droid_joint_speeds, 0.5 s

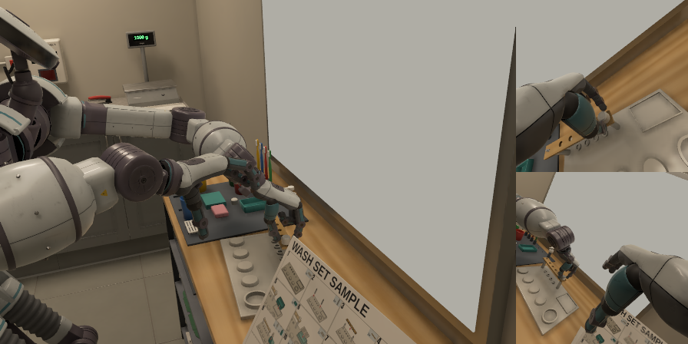R joints 117 102 -83 132 99 -30 -4, 568 -373 349, 39 25 -88, 75 46 47, 119, tips 21 -14 152, 30 130 154, 6 130 155. L joints 103 19 -87 100 39 -86 83, 747 -120 118, 1 0 -100, -100 -2 -1, 11, tips 14 -37 153, 30 -82 155, 9 -55 87. Torso joints 436. Base. Camera 488 -1261 762, 16 92 -36, 98 -19 -5

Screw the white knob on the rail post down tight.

[0.00, 0.00, 0.00, 0.00, 0.00, 0.00, 0.00, 0.00, 0.000, 0.000, 0.000, 0.000, 0.000, 0.000, 0.000, 0.000, 0.000, 0.00, 0.00, 0.00, 0.00, 0.00, 0.00, 0.00, 1.00, 0.001, -0.041, -0.009, 0.004, 0.042, -0.009, 0.000, 0.000, 0.000, 0.000, 0.000, 0.000, 0.000]
